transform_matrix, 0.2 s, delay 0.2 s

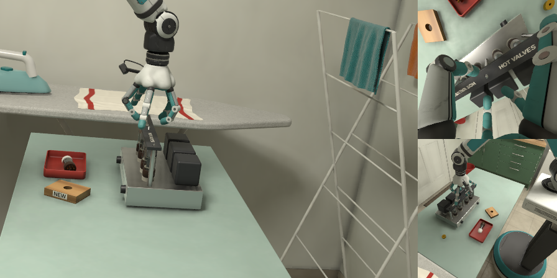R 555 269 188, 1 0 -100, 100 9 1, 57, tips 0 -37 138, 113 -36 129, 21 30 138, -21 29 138, -113 -37 129. Camera 481 -1260 603, 15 95 -28, 98 -11 14
matrix: -0.091 0.996 0.011 0.555 0.996 0.091 0.003 0.269 0.002 0.011 -1.000 0.188; gripper: 0.057; thumb: 0.000 -0.037 0.138; index: 0.113 -0.036 0.129; middle: 0.021 0.030 0.138; ring: -0.021 0.029 0.138; little: -0.113 -0.037 0.129

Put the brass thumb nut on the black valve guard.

matrix: -0.091 0.996 0.010 0.556 0.996 0.091 0.002 0.270 0.001 0.010 -1.000 0.193; gripper: 0.067; thumb: 0.000 -0.045 0.143; index: 0.112 -0.036 0.130; middle: 0.027 0.036 0.143; ring: -0.027 0.036 0.143
